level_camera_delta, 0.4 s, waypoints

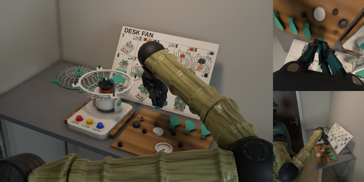R 106 609 1041, 19 90 39, -90 0 43, 13. Camera 1543, 2 49 87, 100 -4 0

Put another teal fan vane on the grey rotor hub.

R482416506500453500487
